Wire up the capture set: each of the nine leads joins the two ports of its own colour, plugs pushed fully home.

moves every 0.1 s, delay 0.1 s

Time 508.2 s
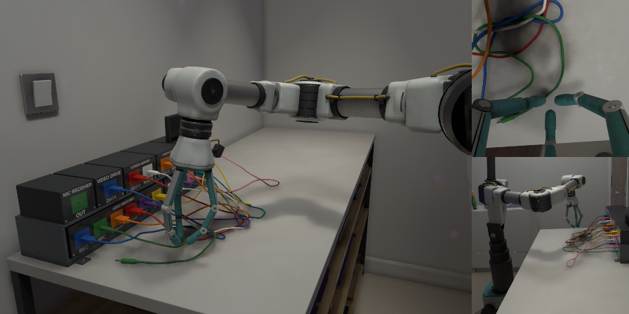C515 R473586420484599494544501410015t500486699i512507699m488507700e546527487

hold
R502508498
R503517497
R503523497
R502521497
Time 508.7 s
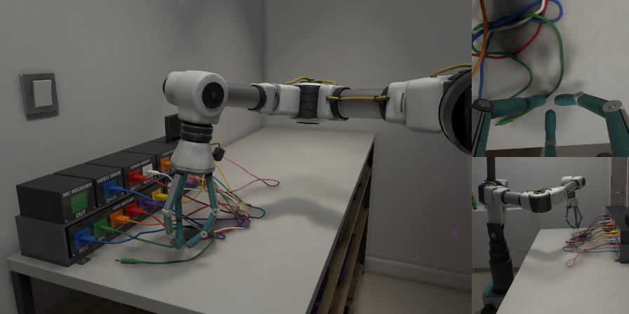C515 R473588420484599494544501410015t500486699i512507699m488507700e547528487

R501517498
R501514499t500503500i498499500m503498500
R500510499t500505500i496498500m504497500
R500508499t500505500m504497500
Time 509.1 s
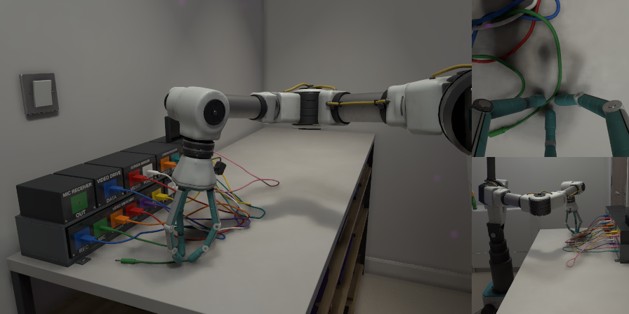C515 R473595420484599493544501410012t500488699i510506699m490506700e547532487

Rt500505500i497498501m505497500
R500506499t500505500i498498501m505498500
Rm505498500
R500506498500499500500t500505500i498498501m505497500
